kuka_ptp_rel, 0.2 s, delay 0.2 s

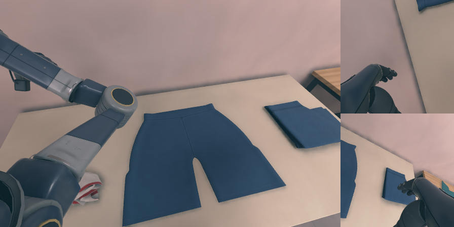R joints 93 69 -44 100 76 -100 -7, 369 -486 1120, 0 0 -100, 100 0 0, 96, tips 15 -12 123, 21 106 124, 4 106 125, -13 107 122, -28 104 102. L joints 0 77 56 92 -44 -101 -119, 476 515 1114, 6 65 -76, -82 47 34, 96, tips 15 12 123, 21 -106 124, 4 -106 125, -13 -107 122, -28 -104 102. Torso joints 607. Base. Head 8 50. Camera 109 10 1464, 64 9 -77, 14 -99 0

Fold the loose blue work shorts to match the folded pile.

R: PTP_REL {A1 0.07, A2 -0.10, A3 -0.03, A4 0.08, A5 -0.03, A6 0.02, A7 -0.04}
L: PTP_REL {A1 -2.59, A2 -8.31, A3 -10.50, A4 -4.99, A5 8.98, A6 0.69, A7 0.01}
